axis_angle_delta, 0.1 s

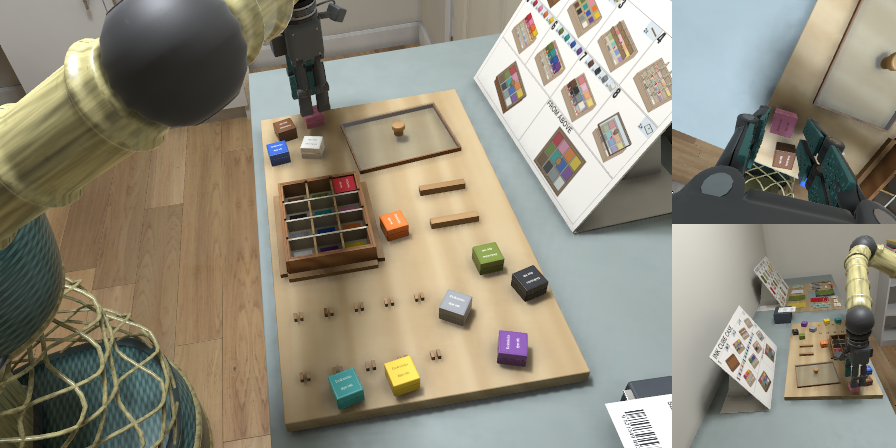R 678 42 79, 0 -1 -100, -1 -100 1, 46. Camera 499 -866 691, 15 69 -71, 95 -30 -10

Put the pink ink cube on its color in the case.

position: 0.0 0.0 -1.2; rotation: 0.35 0.64 -0.68 0.7
